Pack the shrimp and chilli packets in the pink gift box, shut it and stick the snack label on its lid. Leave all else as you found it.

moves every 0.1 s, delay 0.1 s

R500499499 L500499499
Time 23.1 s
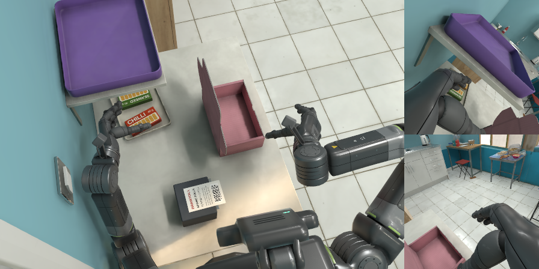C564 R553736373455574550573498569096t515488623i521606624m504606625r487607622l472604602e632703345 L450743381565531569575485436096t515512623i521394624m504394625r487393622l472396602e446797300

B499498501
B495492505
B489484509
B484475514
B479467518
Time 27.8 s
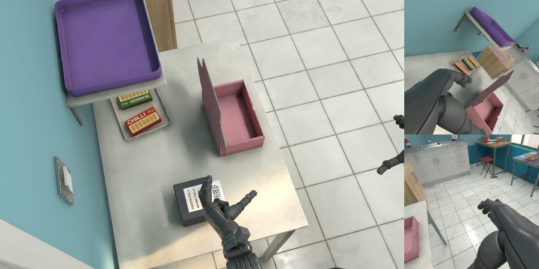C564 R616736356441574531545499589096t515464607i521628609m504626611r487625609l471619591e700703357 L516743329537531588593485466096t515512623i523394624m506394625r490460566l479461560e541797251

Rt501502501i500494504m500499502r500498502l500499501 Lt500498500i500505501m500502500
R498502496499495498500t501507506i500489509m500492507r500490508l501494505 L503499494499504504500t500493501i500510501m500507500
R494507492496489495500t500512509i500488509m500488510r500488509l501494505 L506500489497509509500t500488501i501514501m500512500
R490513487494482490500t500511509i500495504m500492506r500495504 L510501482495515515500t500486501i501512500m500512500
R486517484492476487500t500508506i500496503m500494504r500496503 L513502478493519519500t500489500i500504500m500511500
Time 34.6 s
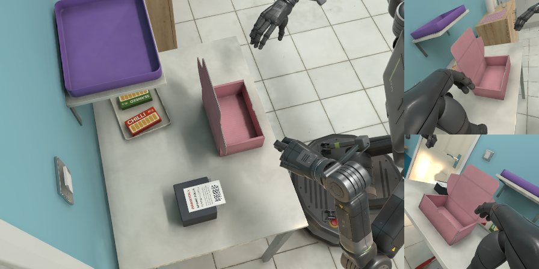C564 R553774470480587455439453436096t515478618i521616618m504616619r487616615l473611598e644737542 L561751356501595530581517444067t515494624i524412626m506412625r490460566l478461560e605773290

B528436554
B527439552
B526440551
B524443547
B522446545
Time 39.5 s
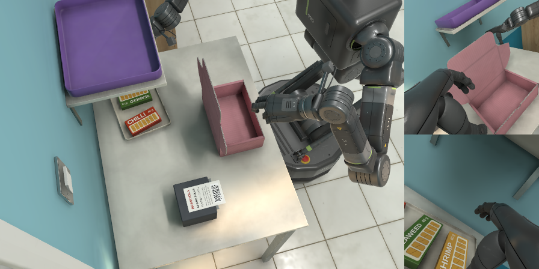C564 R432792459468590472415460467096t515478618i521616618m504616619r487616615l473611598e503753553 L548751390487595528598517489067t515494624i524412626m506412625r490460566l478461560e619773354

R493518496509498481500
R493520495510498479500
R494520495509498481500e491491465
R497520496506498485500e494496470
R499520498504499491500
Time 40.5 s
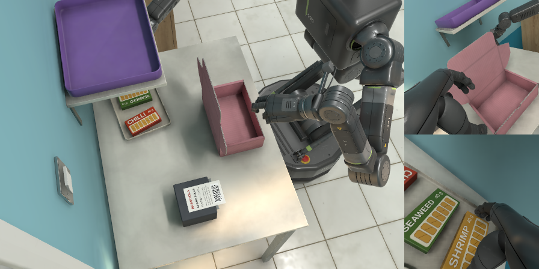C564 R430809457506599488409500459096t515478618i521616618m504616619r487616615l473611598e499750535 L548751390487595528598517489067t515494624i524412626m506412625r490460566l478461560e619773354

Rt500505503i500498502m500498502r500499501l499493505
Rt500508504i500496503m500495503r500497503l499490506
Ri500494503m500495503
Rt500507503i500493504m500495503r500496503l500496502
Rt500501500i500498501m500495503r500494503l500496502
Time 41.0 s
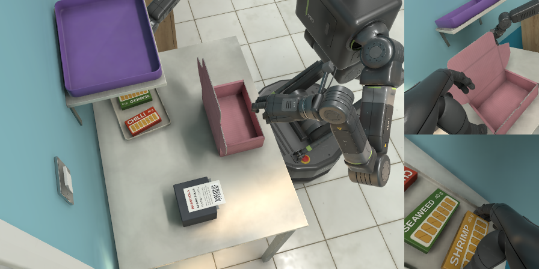C564 R430809457506599488409500459096t515483621i521612621m504612622r488614618l473599605e499750535 L548751390487595528598517489067t515494624i524412626m506412625r490460566l478461560e619773354

Rt500503501i500498501m500499500r500493503l499506497
Rt500507502i500495501r500498500
Rt500514504i500495501m500500499
R501498501500500500500t500515504i500496501m500498500
R500488504499500501500t500513503i500495501r500501500
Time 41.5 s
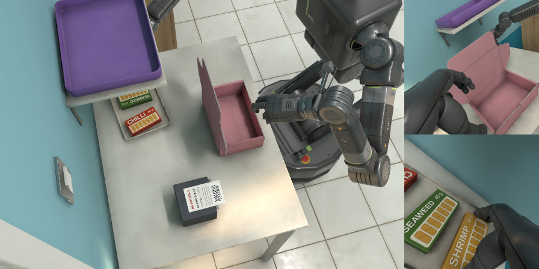C564 R430808457505599487409500459096t515484621i521611622m504611623r487610619l472604603e499750535 L548751390487595528598517489067t515494624i524412626m506412625r490460566l478461560e619773354

R499477508498500504500i500495501
R498469520495500512500t500511503i500496501r500499500
R502469528491498518500t499511503i500499500m500492502r501496501l500499500
R512469522489487517500t499509503i500499500l500499501
R524469508489476513500r501496501e514492543
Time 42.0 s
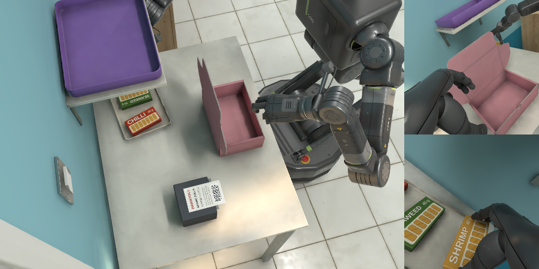C564 R429797465488597479411480458096t515487622i521602625m504612622r487613618l472603603e501748547 L548751390487595528598517489067t515494624i524412626m506412625r490460566l478461560e619773354

R533470499491469510500
R539473498492469508500t500511503i500502499r500498501l501499501
R548476503493471506500m500498501
R559478510494473505500
R569482517495476503500t499512503i501500500m501493502r501495502l500497501
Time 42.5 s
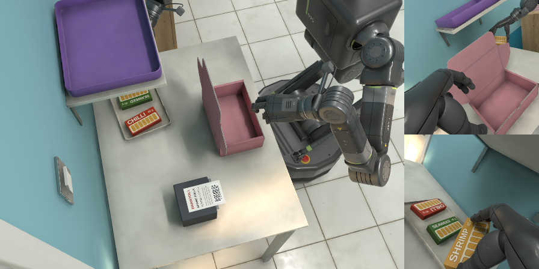C564 R448784465489591460445461427096t516491624i520597627m504608624r487615618l472601604e508744566 L548751390487595528598517489067t515494624i524412626m506412625r490460566l478461560e619773354

R573487521496479501500m501492502r501494502
R573490523496481500500t498511503i500501500
R573490523497482500500t497511502
R572491521497482500500m500490501r500499500
R574491518498482500500
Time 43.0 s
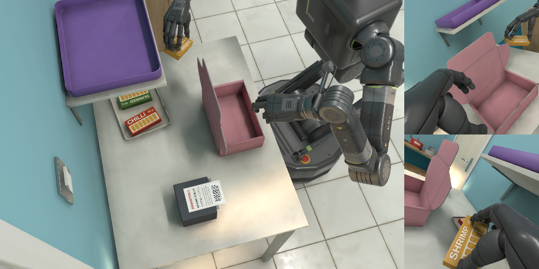C564 R484778476501588452473454415096t515492624i521597627m504609625r488610619l473595607e523744586 L548751390487595528598517489067t515494624i524412626m506412625r490460566l478461560e619773354

R570493502501483499500t500509503
R565495478505485499500t501506501i500499500m500498500r500501500l499503499e491499493
R551499454509488499500t501504501e463507469
R533502439512493499500t500494498i500502499m500496500r500497502l500495502e445510446
R521504436513496499500t500493498i500501499l500496502e442507432
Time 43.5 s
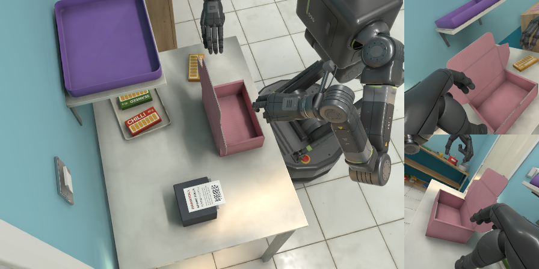C564 R514776468512591460494460408078t515504627i521596627m504599626r488611619l472597606e525742588 L548751391487595528598517489067t515494624i524412626m506412625r490460566l478461560e619773354

R511502457509499500500i500500499m500496500r500496502
R505500482t500500499i500498499m500496500r500496501l500496501
R501498500t500502499i500498499m500496499r500496501l500495501
R501498503499500500500t500503500i500497500m500496500r500494500l500494501
Rt500504500i500495500m500495500r500495500l499499500
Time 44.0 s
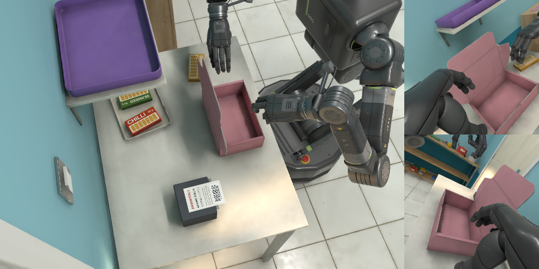C564 R518777454513595470496470405078t515500624i521595625m504592625r488604622l473586610e509743569 L548751390487595528598517489067t515494624i524412626m506412625r490460566l478461560e618773354

Rt500505500i500495500m500495500r500496500l499501499
Ri500496500m500495500r500495500l499503498
Rt500503500i500495500m500495500r500495500l499503498
R501499501t500504500i500495500m500495500r500495500l499503498
Rt500504500i500495500m500495500r500495500l499508498
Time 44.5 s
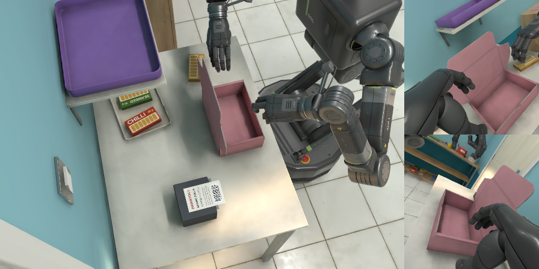C564 R518777454513594470496470405065t515505625i521587625m504584625r488596622l473582611e509743569 L548751390487595528598517489067t515494624i524412626m506412625r490460566l478461560e618773354

Rt500504500i500495500m500495500r500495500
Rt500504500i500495500m500495500r500495500
Rt500504500i500495500m500495500r500495500
Rt500504500i500495500m500495500r500495500
Rt500504500i501495500m500495500r500495500
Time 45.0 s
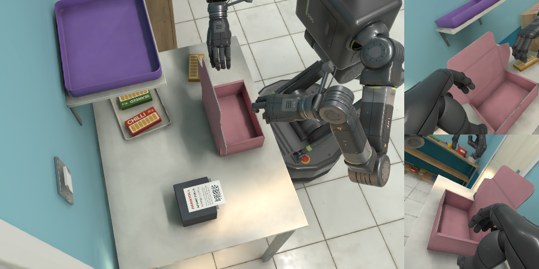C564 R518777454513594470496470405051t515512625i520579625m504577625r488588622l472590609e509743569 L548751390487595528598517489067t515494624i524412626m506412625r490460566l478461560e618773354

Rt500504500i501495500m500495500r500495500
Rt500504500i500495500m500495500r500495500
Rt500504500i500495500m500495500r500495500
Rt500504500i500495500m500495500r500495500
Rt500504500i500495500m500495500r500495500
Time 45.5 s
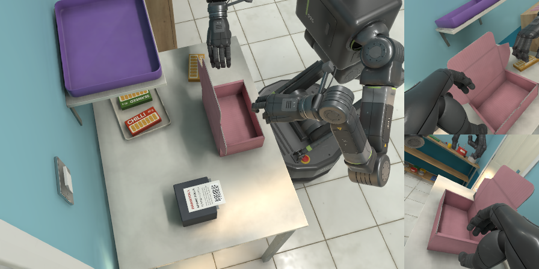C564 R518777454513594470496470405037t515517625i521571625m504569625r488580622l472590609e509743569 L548751390487595528598517489067t515494624i524412626m506412625r490460566l478461560e618773354

Rt500504500i500495500m500495500r500495500
Rt500504500i500495500m500495500r500495500
Rt500505500i500495500m500495500r500495500
Rt500505500i500495500m500495500r500495500
Rt500505500i500495500m500495500r500495500
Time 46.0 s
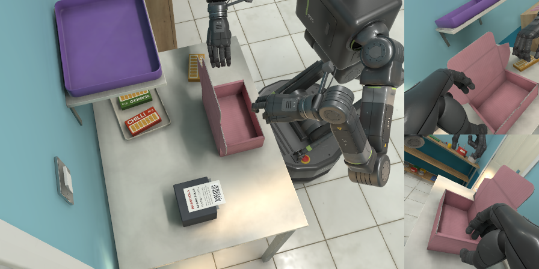C564 R518777454513594470496470405023t515524625i521564626m504561625r488572622l472590609e509743569 L548751390487595528598517489067t515494624i524412626m506412625r490460566l478461560e618773354

Rt500505500i500494500m500495500r500495500
Rt500505500i500494500m500495500r500495500
Rt500505500i500494500m500494500r500495500
Rt500505500i500494500m500495500r500495500
Rt500505500i500494500r500495500
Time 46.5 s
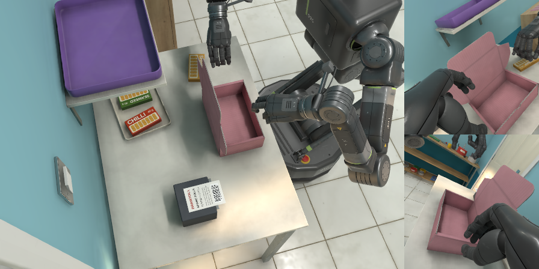C564 R518777454513594470496470405007t515531625i521555626m504553626r488564622l472590609e509743569 L548751390487595528598517489067t515494624i524412626m506412625r490460566l478461560e618773354

Rt500505500r500495500
Rt500498500i500508500m500507499r500501500l500477501
Rt500491500i500517500m500513500r500507500l500480500
Rt500485500i500521500m500517501r500513500l501492499
Rt500483500i500520500m500517501r500516500l501509499
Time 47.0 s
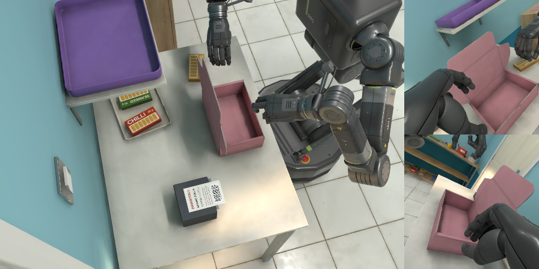C564 R518777454513594470496470405016t515530625i521562626m504560625r488565622l472571610e509743569 L548751390487595528598517489067t515494624i524412626m506412625r490460566l478461560e618773354

Rt500482500i500519500m500517500r500518500l500515500
Rt500482500i500518500m500518500r500514500l500515499
Rt500482499i500518499m500521499r500514500l500515497
Rt500482499i500517499m500516500r500518500l500513495
Rt500485499i500517498m500520499r500517500l500514493
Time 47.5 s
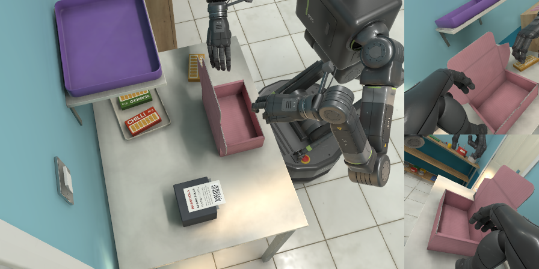C564 R518777454513594470496470405074t515502625i521593626m504589626r488590622l472594608e509743569 L548751390487595528598517489067t515494624i524412626m506412625r490460566l478461560e618773354

Rt500483495i500516495m500518497r500517496l500513493
R500500503t500497499i500499500m500504499r500501499l499503499
R497502512500500502500t500499500i500498501m500502501r500502500l499502499
R492506523499500504500t500497498i500508496m500506498r500506499l500504497
R487511535499500506500t500489494i500515493m500512495r500513495l500511493
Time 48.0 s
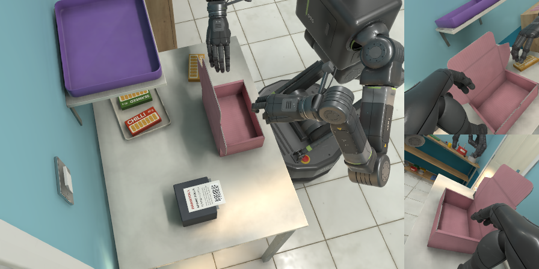C564 R517778456511595470497470405096t515488623i521602625m504605625r488605621l472603603e510743571 L548751390487595528598517489067t515494624i524412626m506412625r490460566l478461560e618773354

R481516543499500507500i500512494
R473521541499499507500i500510494m500505497
R466525533498499506500
R463527519498500504500i500506496l499503498
R464525508
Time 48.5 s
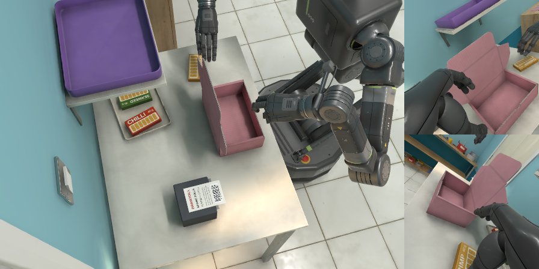C564 R504788474502594467500467406096t515478617i521615620m504616620r488617616l472611597e523743586 L548751390487595528598517489067t515494624i524412626m506412625r490460566l478461560e618773354

R472519499
R480513498500500501500
R490506498
hold
hold
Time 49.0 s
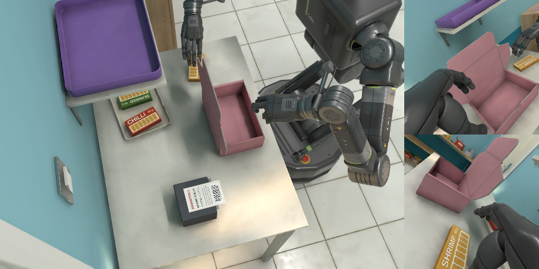C564 R493795474501594466500466406096t515478617i521615620m504616619r488617616l471614595e521747583 L548751390487595528598517489067t515494624i524412626m506412625r490460566l478461560e618773354

hold
hold
R500505497506500500500e492496492
R500511493513500500500
R500516489519501500500
R500519488521501500500
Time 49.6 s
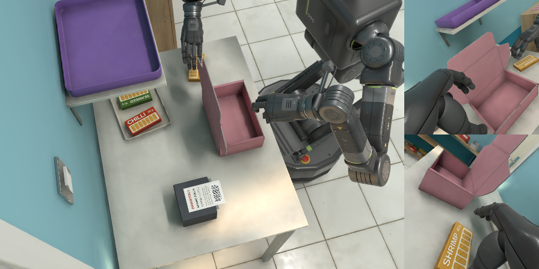C564 R493798473501597477501477403096t515478617i521615620m504616619r488617616l471614595e518746581 L548751390487595528598517489067t515494624i524412626m506412625r490460566l478461560e618773354

R499519491518501501500 L501499500
R500518494513501501500
R501518497507501500500
R501516499503500500500
R501511501
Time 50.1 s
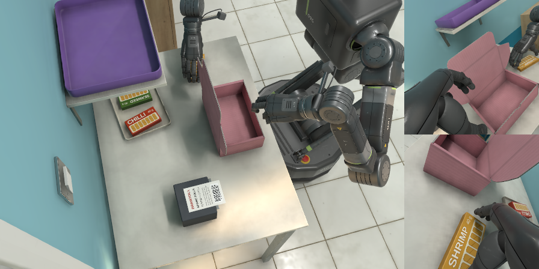C564 R493808470500600500499500400096t515478617i521615620m504616619r488617616l471614595e509747569 L548751390487595528598517489067t515494624i524412626m506412625r490460566l478461560e618773354

hold
Ri500504497
Ri501504496
Ri501505495
Rt500505503i500490504m500495503r500494503l500495504
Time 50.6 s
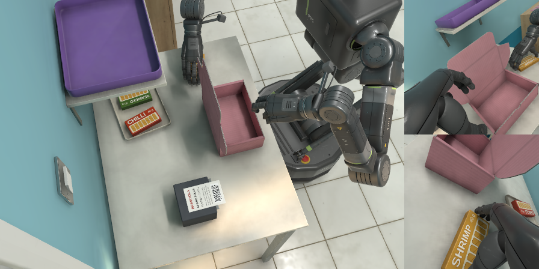C564 R493811470500600500499500400096t515478617i521618618m504616619r488617616l471614595e509749568 L548751390487595528598517489067t515494624i524412626m506412625r490460566l478461560e618773354

Ri500497501
Ri499500500m500495503r500494503
Rt500501500i500505497m500495503r500496503l500495504
Rt500496498m500495503r500496503l501493505
Rt500502501i500498501m500500499r499500500l500498501
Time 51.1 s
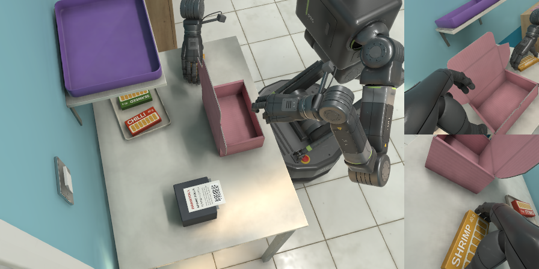C564 R493810470500600500499500400096t515481619i521617618m504610624r488611620l471607601e509748568 L548751390487595528598517489067t515494624i524412626m506412625r490460566l478461560e618773354

Rt500508503i500496502m500501499r500498501
Rt500512504i500494503m500499499r500498500
R501493501t500512503i500495502
R503483501499500500500i500496502m500495501r500496501l500503499
R510472506496500500500
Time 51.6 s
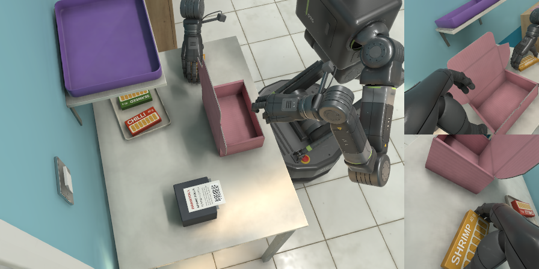C564 R493809470500600500499500400096t516486621i521613620m504611623r487611620l472603603e509748568 L548751390487595528598517489067t515494624i524412626m506412625r490460566l478461560e618773354

R522468513493500500500t498507502i500496502m500494502
R532464515491500500500
R539460508490500500500t497506501
R539457493492500500500e507487511
R535457474495500500500e489489488
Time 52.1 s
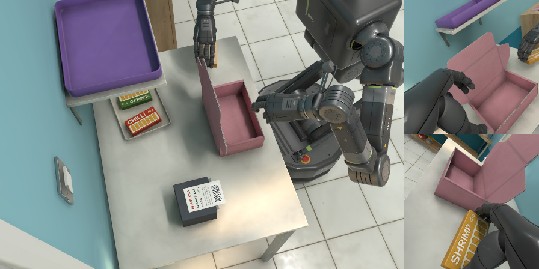C564 R506792474500599487499487401096t516486621i521612620m504611623r487610620l472605601e517743580 L548751391487595528598517489067t515494624i524412626m506412625r490460566l478461560e618773354

R531463456497499500500e473493464
R525474444500498500500e463497444
R521486437501498499500e462499430
R517494433502498499500t496506501m501494501r501495502e467500421
R514499435503497500500e475500425
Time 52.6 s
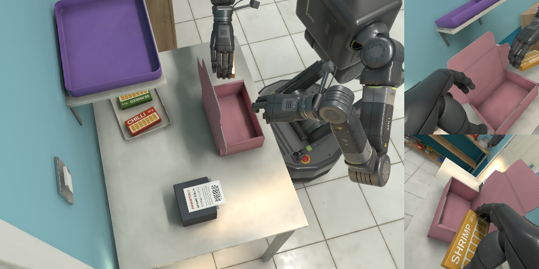C564 R519779449501599485501485401096t516486622i521612620m504611623r487610620l472605601e504740561 L548751390487595528598517489067t515494624i524412626m506412625r490460566l478461560e618773354

R513501441503497501500e484499431
R511501452r501493502e492499443
R508500465501499500500
R504500480500499500500
R502499492
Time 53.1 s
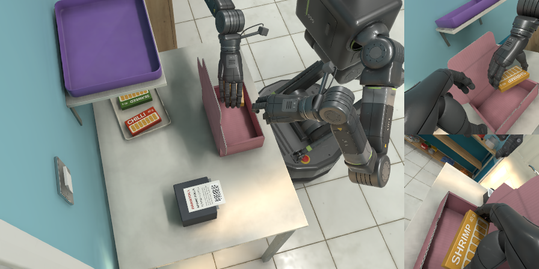C564 R524779425501600490505490401096t515486621i521612620m504611623r487610620l472605601e497740529 L548751390487595528598517489067t515494624i524412626m506412625r490460566l478461560e618773354

R500499499
hold
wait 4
R500499502
hold
Rt498505501
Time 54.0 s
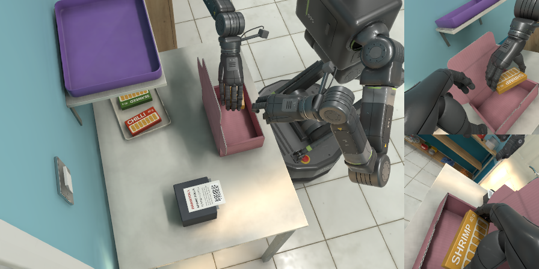C564 R524780423501599490505489401096t515486621i521612620m504611623r487610620l472605601e497740527 L548751390487595528598517489067t515494624i524412626m506412625r490460566l478461560e618773354

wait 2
R500509494502498500500
R500519486504496501500
R500532479506494501500
R500538476507493501500
R500542482506493500500
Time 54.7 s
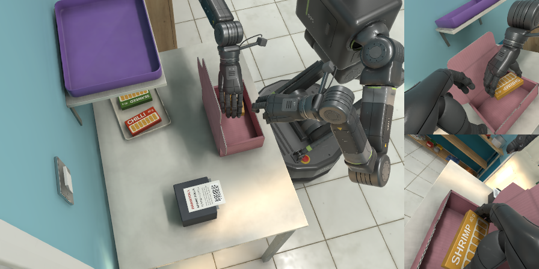C564 R524787419500600494510494401096t515486621i521612620m504611623r488610620l472605601e497742520 L548751390487595528598517489067t515494624i524412626m506412625r490460566l478461560e618773354

R500540490503495501500e505517484
R500535498501497501500e503515494
R501528500499498500500
R500520501499498500500
R500513501
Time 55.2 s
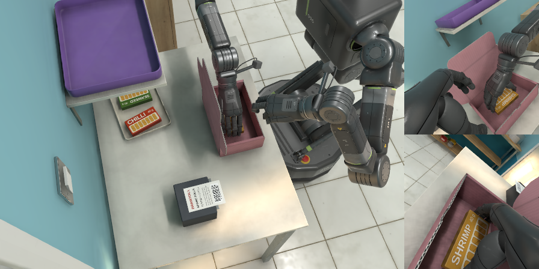C564 R524806413500600500518500402096t515486621i521612620m504611623r488610620l472605601e499751512 L548751390487595528598517489067t515494624i524412626m506412625r490460566l478461560e618773354

R500506501
R501502501
hold
Rt499505501i500497501r500493502
hold
hold
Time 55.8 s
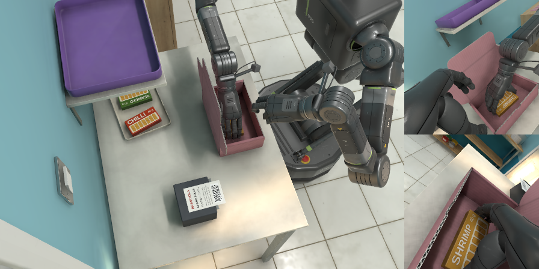C564 R524810413500600500519500402096t515486621i521612620m504611623r487610620l472605601e500753512 L548751390487595528598517489067t515494624i524412626m506412625r490460566l478461560e618773354

hold
L500498503
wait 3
Rt500504501i500498501m500495501r500494502 L501499501
R501498501t500501500i500499500m500498500r500498501
R501497501t500499500i500501500m500501500r500501500
R500494501t499499499i500501499m500502499r500502499l500502499
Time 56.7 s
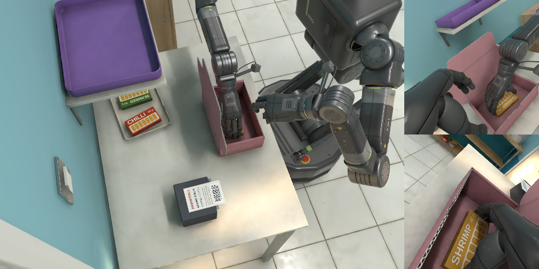C564 R524809413500600500519500402096t516485621i521612620m504611623r487610621l472605601e500753512 L548751390487595528598517489067t515494624i524412626m506412625r490460566l478461560e618773354

R500484502t499499499i500502499m500502499r500502498l500503498
R500472503t499498498i500503498m500502498r500502498l500503498
R500459508497501499500t500497498i500504498m500503498r500503498l500503498
R500451516494501499500t500496498i500502499m500504497r500505497l500504497e494479523
R498448530491501498500t500497499i500499500l500504497e494481541
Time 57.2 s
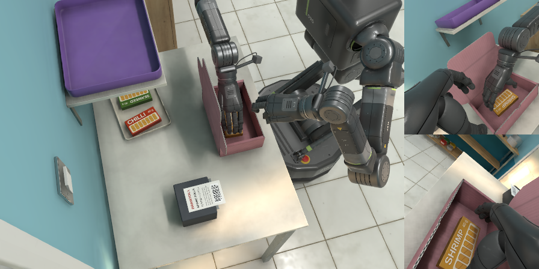C564 R524797415501600498518497402096t515481619i521617618m504615621r487614618l472609599e499749514 L548751390487595528598517489067t515494624i524412626m506412625r490460566l478461560e618773354

R495451543489502497500t500498499m500501499l500504497e497486558
R490465557487504495500e504497577
R487480567486506494500i500501500r501500500e515505590
R485490573487507494500t500499500i500501500e527507596
R485492574487507494500l500501499e539502593
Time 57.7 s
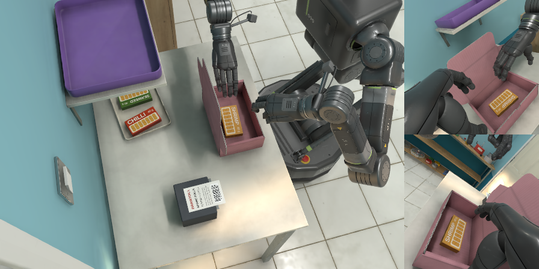C564 R520780439506597476511476404096t515478617i521616618m504617619r487617616l472613596e500744546 L548751390487595528598517489067t515494624i524412626m506412625r490460566l478461560e618773354

R484493574487507494500
R483494572487507494500
R474495568488509494500
R463497557489511495500
R447501534493513496500
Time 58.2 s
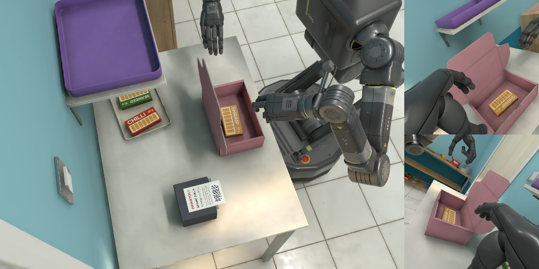C564 R510776473510589455495455411096t515477618i521616618m504616619r488617616l473612597e524743588 L548751391487595528598517489067t515494624i524412626m506412625r490460566l478461560e618773354

R436505509497514497500
R432507489501514498500
R431508481503515499500e468511470
R432508477504515500500e466506466
R432508476503515500500e466504462
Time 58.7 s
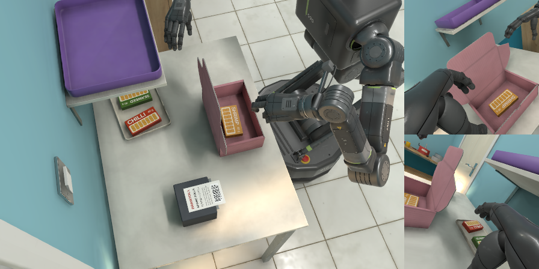C564 R478779474502587451473453416096t515477618i521616618m504616619r488617616l473612597e523745586 L548751391487595528598517489067t515494624i524412626m506412625r490460566l478461560e618773354

R435508474503515500500
R437509471504516499500
R447510461505518498500
R461511453505519498500
R480510447505518498500
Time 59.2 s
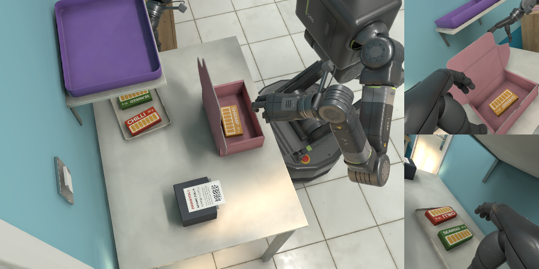C564 R448784459493590458449460423096t515477618i521616618m504616619r488617616l473612597e507746566 L548751391487595528598517489067t515494624i524412626m506412625r490460566l478461560e618773354

R493509446505516498500
R501509444505516497500
R504509442505517497500e488507440
R506510440504517497500e492508434
R507509441504517497500e497506432
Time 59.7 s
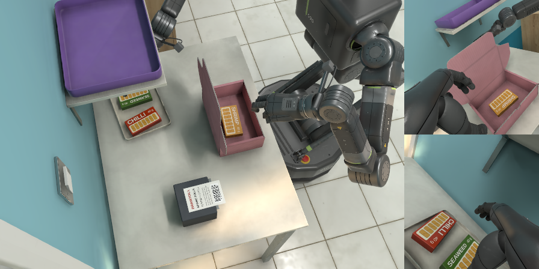C564 R445790432488594468428470438096t515477618i521616618m504616619r488617616l473612597e498745539 L548751391487595528598517489067t515494624i524412626m506412625r490460566l478461560e618773354

R506507451504514497500
R505505463503511498500
R503502479
hold
R501499500500501500500
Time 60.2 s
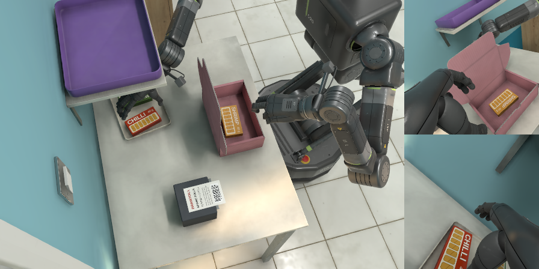C564 R447794414487596475416476451096t515477618i521616618m504616619r488617616l473612597e499747514 L548751390487595528598517489067t515494624i524412626m506412625r490460566l478461560e618773354

R501499501
hold
R500502500501499499500
R498512498505499493500
R496522496508498488500
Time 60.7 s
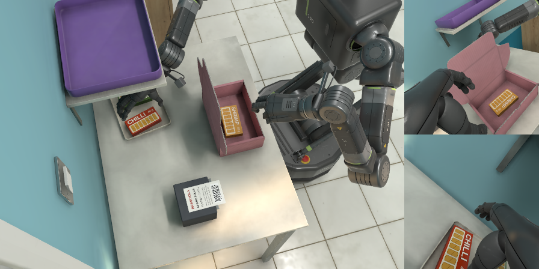C564 R447795414489597477416478450096t515477618i521616618m504616619r488617616l473612597e499747513 L548751390487595528598517489067t515494624i524412626m506412625r490460566l478461560e618773354

R496527495509498487500
R498526496507498489500
R500523499
R501518501
R500509502
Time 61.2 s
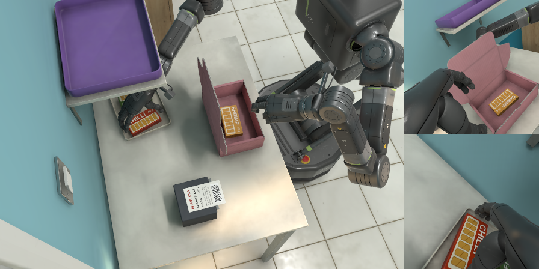C564 R446807412506599488415499447096t515477618i521616618m504616619r488617616l473612597e503750500 L548751390487595528598517489067t515494624i524412626m506412625r490460566l478461560e618773354

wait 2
R501499501
Rt500501500i500499501m500499501r500497501l499498502
Rt500505503i500495503m500495503r500493504l500490507
Rt500505503i500494503m500495503
Ri500494503m500495503r500495503
